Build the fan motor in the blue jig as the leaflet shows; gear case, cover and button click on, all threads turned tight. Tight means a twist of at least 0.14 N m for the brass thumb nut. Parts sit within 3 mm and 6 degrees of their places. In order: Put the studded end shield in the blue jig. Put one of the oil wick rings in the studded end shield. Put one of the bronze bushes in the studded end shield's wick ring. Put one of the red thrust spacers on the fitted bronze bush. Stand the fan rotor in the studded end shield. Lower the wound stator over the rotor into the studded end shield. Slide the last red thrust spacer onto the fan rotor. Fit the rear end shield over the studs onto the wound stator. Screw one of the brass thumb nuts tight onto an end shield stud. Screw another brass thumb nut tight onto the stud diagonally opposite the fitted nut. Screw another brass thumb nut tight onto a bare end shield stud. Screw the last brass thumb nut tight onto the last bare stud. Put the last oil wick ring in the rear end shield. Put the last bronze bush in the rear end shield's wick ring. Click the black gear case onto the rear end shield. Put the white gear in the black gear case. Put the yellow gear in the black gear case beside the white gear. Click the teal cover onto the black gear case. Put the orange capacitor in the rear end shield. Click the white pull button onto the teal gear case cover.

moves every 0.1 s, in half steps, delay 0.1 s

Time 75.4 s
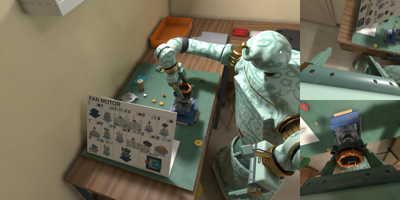C546 R524682434538592486535499594082e527659505 L545652316453586519537500593110e615652273

hold
hold
hold
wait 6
R502504500
R502512500
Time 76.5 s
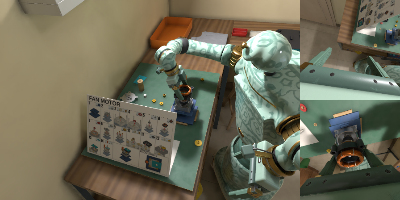C546 R524684434538592486535499594082e527660505 L545652316453586519537500593110e615652273

R500512500
R500508500
R502502500
hold
hold
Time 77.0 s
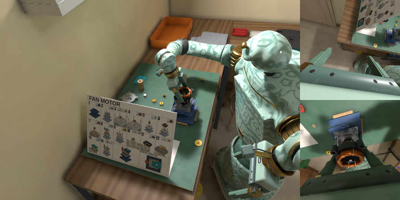C546 R524687434538592486535499594082e527662505 L545652316453586519537500593110e615652273

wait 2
R500512500
R500528500
R502538500500500498500
R502536500
R502530500
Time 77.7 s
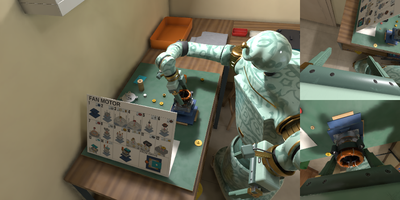C546 R524692434538591486535499594082e528665506 L545652316453586519537500593110e615652273

R502520500
R502508500
hold
hold
R502502500500500500510
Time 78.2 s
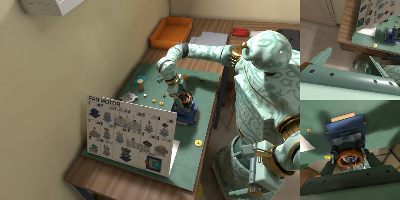C546 R524697434538591486535500594082e528668507 L545652316453586519537500593110e615652273

hold
hold
hold
R500490500
R500474500
R500454500
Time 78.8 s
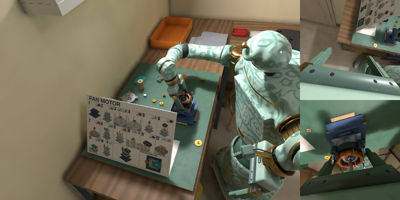C546 R524697434538591486535500594092e528668506 L545652316453586519537500593110e615652273

R502434500
R502424500
R502422500
R492438497502498502500
R477468489503498505500
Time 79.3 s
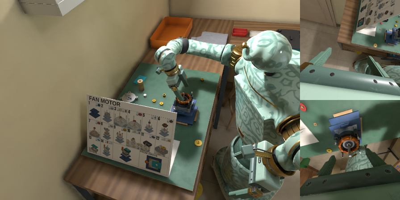C546 R524681434538591486535500594092e527658505 L545652316453586519537500593110e615652273

R458502480504494513500
R441532473507490521500
R430550470508488529500
R426560467509486534500
R426564467509486536500
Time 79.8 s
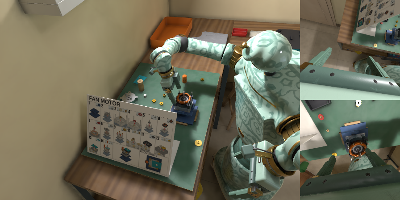C546 R512683429526596493529499596092e524652496 L545652316453586519537500593110e615652273

R428566467507486535500
R428570467504488529500
R428574465503492519500
R434574466e487544452
R442572469499500504500
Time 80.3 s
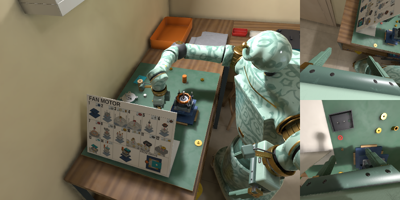C546 R491702419502600501518499598092e520659483 L545652316453586519537500593110e615652273

R457560478
R475544488
R491528495
R498512498
hold
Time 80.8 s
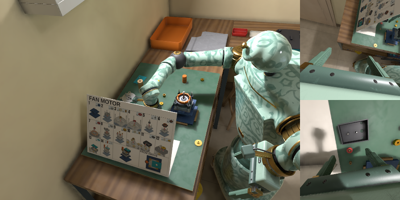C546 R484714415501600500518500598092e519665478 L545652316453586519537500593110e614652273

hold
hold
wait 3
R500516500500500500460
R500532500500500500460
R500538500500500500460
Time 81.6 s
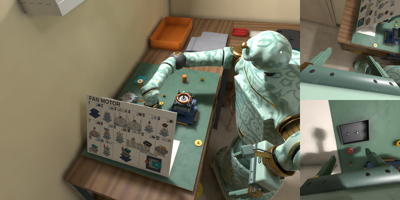C546 R484716415501600500519500598065e519667478 L545652316453586519537500593110e614652273

R500528500500500502487
R502518500
hold
hold
hold
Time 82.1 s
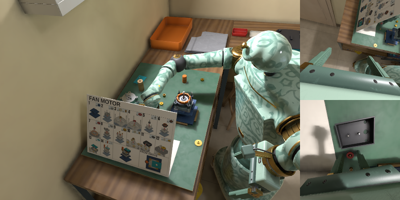C546 R483722414500600500519500598038e519670478 L545652316453586519537500593110e614652273

R500498500500500500496
hold
R502498500500500500496
hold
R500498502500500500496
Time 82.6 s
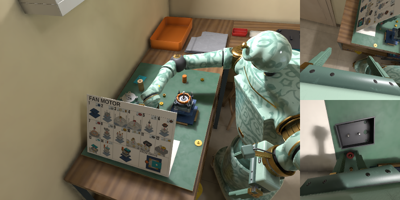C546 R483722414500600500519500598030e519670478 L545652316453586519537500593110e614652273

hold
R500500500500500500496
R502500500
R502498500500500500496
hold
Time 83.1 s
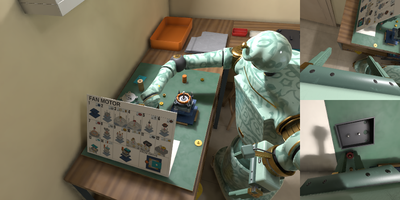C546 R483722415500600500519500598021e519670478 L545652316453586519537500593110e614652273

hold
hold
R502490500500500500496
R502474500
R508456503500498500500
R521442509500494500500
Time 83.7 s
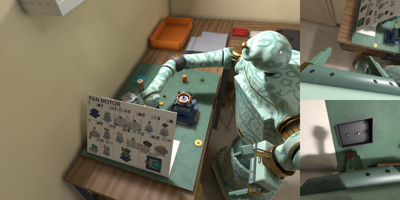C546 R484719415500600500519500598021e519668478 L545652316453586519537500593110e614652273

R536430517500488500500
R551420526500480500500
R560414529500474500500
R566412532500470498500
R570412534500470498500
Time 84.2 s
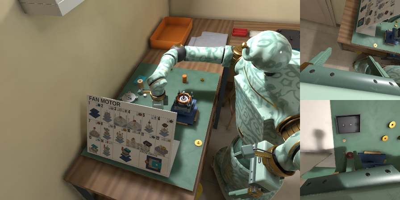C546 R495699420499600500503500600021e522654489 L545652316453586519537500593110e614652273

R572416535500470498500
R573420537502470498500
R577424538502468498500
R575438537500472498500e523468536
R569458536500478498500e519484533
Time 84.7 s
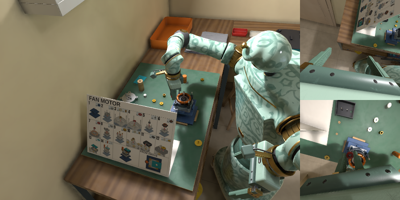C546 R512680429499600500478500598021e526644497 L545652316453586519537500593110e615652273

R555488528500486498500
R534516517
R515526506500498498500
R504516503
hold
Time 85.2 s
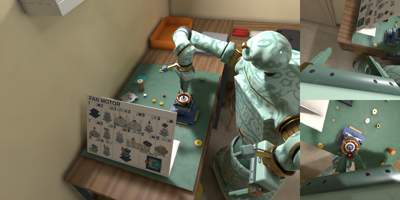C546 R523678435500600500467500594021e529644504 L545652316453586519537500593110e614652273

hold
hold
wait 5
R500508498
R500516498
R500518500
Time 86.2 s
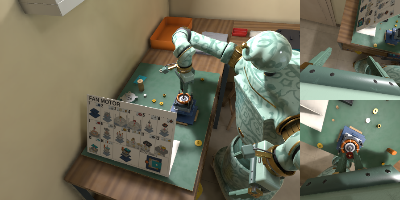C546 R523680434500600500467500594021e529645504 L545652316453586519537500593110e614652273

R502512502
R502506500
hold
hold
hold
R500516500
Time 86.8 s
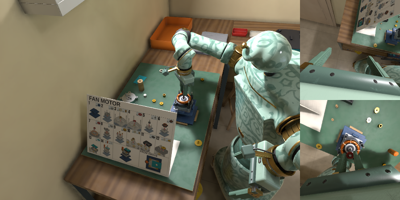C546 R523683434500600500467500594021e529647504 L545652316453586519537500593110e614652273

R502532500
R502542500
R502540500
R502534500
R502526500
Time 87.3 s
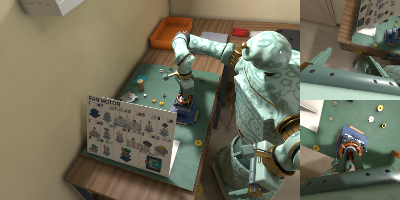C546 R523690434500600500467500594021e528652505 L545652316453586519537500593110e614652273

R500514500
hold
hold
hold
R502500500500500500510
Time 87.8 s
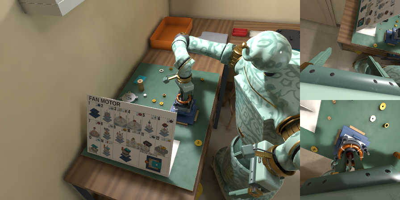C546 R523694434500600500467500594021e528654505 L545652316453586519537500593110e614652273

R502500500500500500504
R502492500
R500480500
R500464500
R500448500
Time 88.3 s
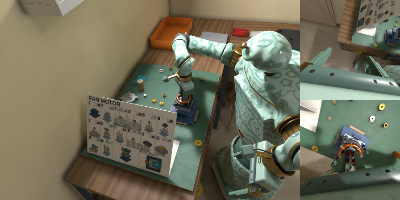C546 R523691434500600500467500594025e528653505 L545652316453586519537500593110e614652273

R502440500
R502440500
R502454500
hold
hold
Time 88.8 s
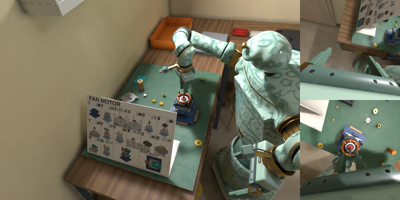C546 R523678434500600500467500594025e529644504 L545652316453586519537500593110e614652273

hold
hold
R476502511500498500540
R448506523500496502540
R422514535499492504540
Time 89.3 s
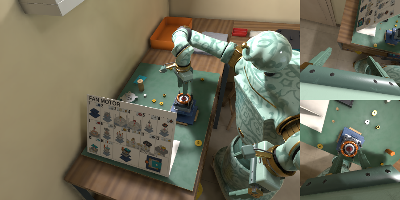C546 R518679436500600500466500594065e530644505 L545652316453586519537500593110e614652273

R409522541497488506537
R401530544497484508500
R398532546497482510500
R399534544496482512500
R399534544495482509500
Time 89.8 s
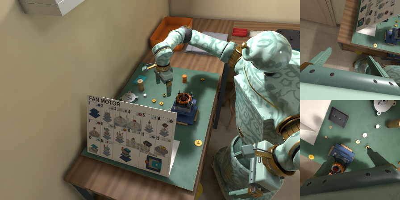C546 R496685446495600497455500589102e532646510 L545652316453586519537500593110e614652273

R399536544495482509500
R401536544495480509500
R401536544497480510500
R399538542495482509500
R399540540495482509500
